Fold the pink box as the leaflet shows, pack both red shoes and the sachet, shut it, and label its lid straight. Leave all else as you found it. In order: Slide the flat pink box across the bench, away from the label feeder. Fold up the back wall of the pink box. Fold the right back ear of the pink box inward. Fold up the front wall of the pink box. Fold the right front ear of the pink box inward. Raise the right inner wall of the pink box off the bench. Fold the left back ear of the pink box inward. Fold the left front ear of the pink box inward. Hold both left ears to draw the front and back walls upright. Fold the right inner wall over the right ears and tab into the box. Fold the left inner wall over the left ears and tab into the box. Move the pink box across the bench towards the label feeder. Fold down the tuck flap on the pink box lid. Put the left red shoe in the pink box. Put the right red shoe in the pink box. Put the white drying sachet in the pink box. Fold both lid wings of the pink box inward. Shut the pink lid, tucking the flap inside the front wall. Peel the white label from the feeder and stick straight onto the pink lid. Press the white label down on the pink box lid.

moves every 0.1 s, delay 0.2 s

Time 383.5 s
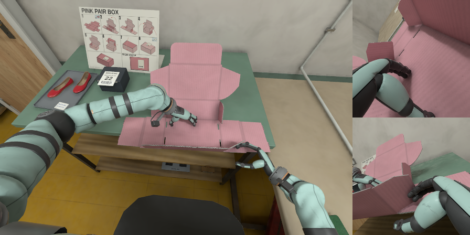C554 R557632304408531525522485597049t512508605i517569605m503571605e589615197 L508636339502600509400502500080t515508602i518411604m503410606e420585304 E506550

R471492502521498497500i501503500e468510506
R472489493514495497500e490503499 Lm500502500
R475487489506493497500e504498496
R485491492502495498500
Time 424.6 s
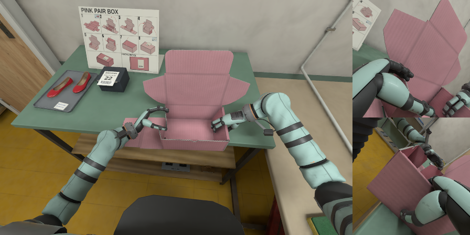C554 R546632327480598501402479505024t513529603i517565605m503566604e600605261 L490616331599511493492516402065t517500606i518423606m505422605e414620245 E506550

R499499499500500501500t502516494i500489498m500496499
R500499499500500504500t502517493i500488497m500495499
R501499499t502518493i500487497m500494499
R500498499500500496500t502519492i500487497
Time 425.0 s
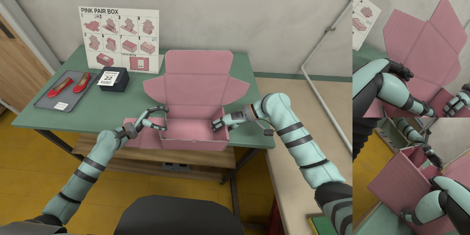C554 R546632327478598501403478505022t513530603i518564605m503565605e600605261 L490616331599511493492516402065t517500606i518423606m505422605e414620245 E506550

R499498499500500488500t502520492i499486497
R499498499499500485500
R500499499499500485500t502521490i499484496m500493498
R500500500500500485500t503523489
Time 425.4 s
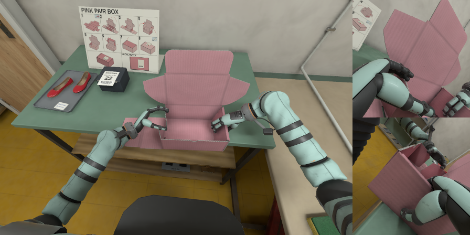C554 R546631327488599501401488505021t513531603i518564605m503565605e601604262 L490616331599511493492516402065t517500606i518423606m505422605e414620245 E506550

R501500500500500487500
R501501499499500493500t503525487i500483496
R501502499499500498500t503527487
R501503499500500501500t503528486i500483497m500493500
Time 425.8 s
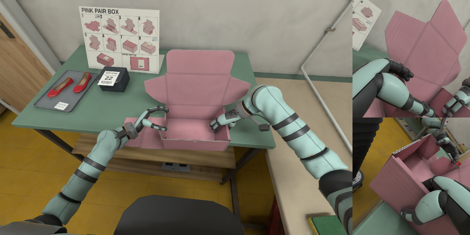C554 R547631327506600500400506505021t513529604i517563604m503563603e602599267 L491616331599511493492516402065t517501606i518423606m505422605e415620245 E506550

Rt504529484i500482496
R501503499
Rt504531483i500481496m501493499
hold
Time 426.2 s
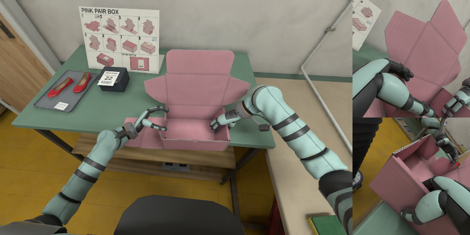C554 R546631327504600500400504505021t513530604i518563604m503563604e602600267 L490616331599511493492516402065t517501606i518423606m505422605e415620245 E506550

Rt504532481i499480495m500492498
R500503499t502523489i499486497m500494499
R498504499t500506498i500497500m500499500
R496504499499500498500t500499500i501501500m500501500
R495503499i501502501m500502501
R495502500500500498500t501500499i500503500m500503500
Rt501500499i500503500m500503500
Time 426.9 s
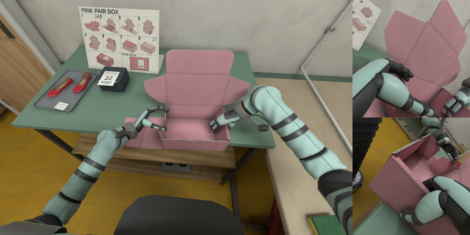C554 R546632327505600500400505505024t513526604i518563605m503563603e601600267 L490616331599511493492516402065t517501606i518423606m505422605e414620246 E506550

Rt500494500i500505500m500505501
Rt500489500i500503500
Rt500488500i500501500m500501501
Rt500489499i500498500m500499500
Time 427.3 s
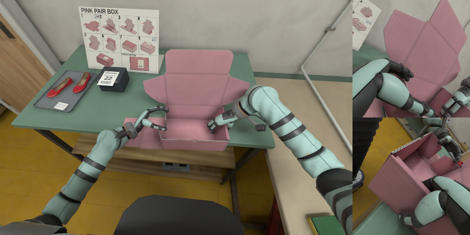C554 R545632327507600500400507505032t513523604i518567605m503567604e600600268 L490616331599511493492516402065t517501606i518423606m505422605e414620245 E506550

Rt500498500i500500501m500496500
Rm500495500
R500500499500500499500t500504500i500497500m500499500
Rt501521497i499485498m500495499
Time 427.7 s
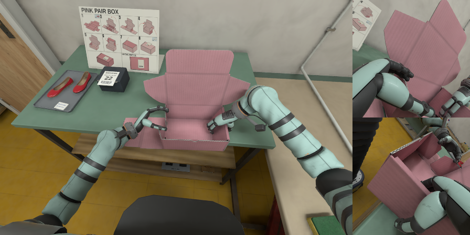C554 R545632327507600500400507505045t513511604i518568605m503568605e601600268 L490616331599511493492516402065t517501606i518423606m505422605e415620245 E506550

R500500499500500499500t503535489i499476494m500489497
Rt504537484i499473491m500487496
R499499499500500498500t503528487i499475491
Rt504530485i499473489m501487497
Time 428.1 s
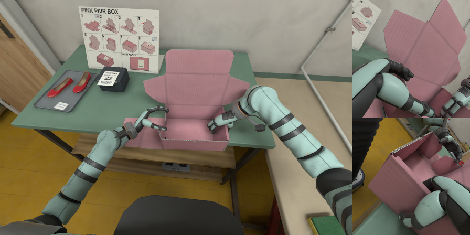C554 R545632327507600500400507505025t513525603i518562605m503563604e601600268 L490616331599511494492516402065t517501606i518423606m505422605e414620245 E506550

R499498500i500477491m501490498
R500498500500500499500t503525487i499480492m500492499
R501498499500500501500t503527485i497479491m500492498
R503497499500500508500t503528484i498477489m500490497
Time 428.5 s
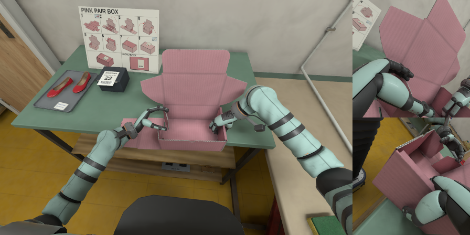C554 R545633327509600500401509505004t514534601i519550603m504551602e601599268 L490616331599511494492516402066t517501606i518423606m505421605e414620245 E506550

R504497499501500514500t503529483i497476488m500489496
R505498499501500516500t503530482i497475487m500488495e498512486
R505497499501500516500
R505496499501500517500t504534479i498479488
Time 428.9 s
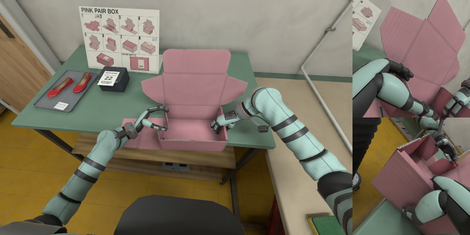C554 R546632327499600500400499505003t514534602i518549604m503550603e602601265 L490616331599511493492516402066t516501606i518423606m505422605e415620245 E506550

R504497499501500513500
R501499499500500501500t505536477i498481489
R499498499500500491500
R498498499500500487500
